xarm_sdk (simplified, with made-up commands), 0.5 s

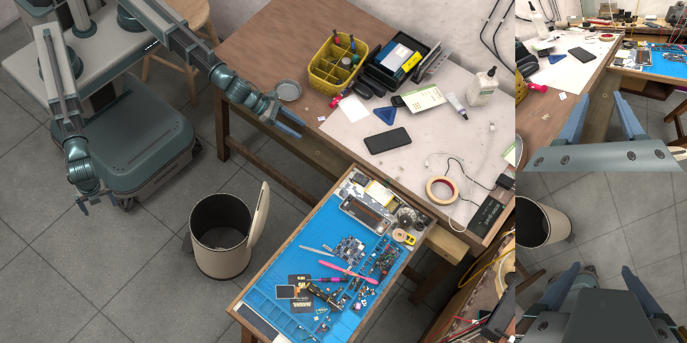R 490 -391 660, 0 0 -100, -41 -91 0, 80. L 800 218 790, 81 37 -46, 44 -90 5, 46. Camera 1368 -644 2309, -32 37 -87, 73 69 3
right.set_servo_cartesian([490.4, -390.5, 660.5, -179.8, -0.1, -24.0])
right.set_gripper_position(850)
left.set_servo_cartesian([800.2, 218.2, 789.8, 173.6, -62.6, 32.0])
left.set_gripper_position(487)

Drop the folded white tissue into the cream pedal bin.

right.set_servo_cartesian([490.5, -390.5, 660.5, -179.9, -0.1, -24.0])
left.set_servo_cartesian([837.1, 322.1, 790.9, 178.6, -62.9, 25.1])
